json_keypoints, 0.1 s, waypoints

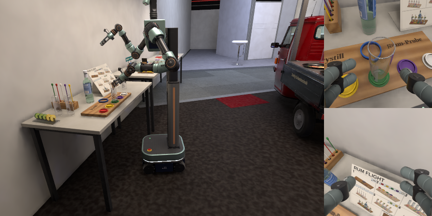R 580 -260 1297, 75 17 -64, 22 -97 0, 64, tips 0 -41 145, 12 40 147, -12 40 147. L 384 215 1001, 65 -41 -64, -55 -84 -2, 63, tips 0 41 145, 12 -39 146, -12 -39 146. Base. Camera 80 1846 1430, -4 -92 -38, -100 5 -2
{"right": {"points": [490.7, -280.5, 1374.0, 571.0, -218.6, 1297.1, 589.8, -300.9, 1297.0], "thumb": [0.0, -41.3, 145.4], "index": [11.5, 40.2, 146.5], "middle": [-11.5, 40.1, 146.6]}, "left": {"points": [306.3, 264.0, 1077.8, 361.7, 180.3, 1000.0, 406.9, 249.8, 1001.7], "thumb": [0.0, 40.7, 145.2], "index": [11.5, -39.5, 146.4], "middle": [-11.5, -39.2, 146.2]}, "base": [0.0, 0.0, 0.000]}

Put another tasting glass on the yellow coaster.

{"right": {"points": [491.5, -279.8, 1374.8, 571.2, -218.0, 1297.1, 590.0, -300.9, 1297.0], "thumb": [0.0, -41.0, 145.5], "index": [11.5, 40.0, 146.6], "middle": [-11.5, 39.9, 146.6]}, "left": {"points": [367.7, 329.3, 1122.5, 433.6, 256.2, 1041.5, 466.6, 335.5, 1042.3], "thumb": [0.0, 42.3, 145.2], "index": [11.5, -41.2, 146.4], "middle": [-11.5, -40.5, 146.2]}, "base": [0.2, 0.4, 0.000]}
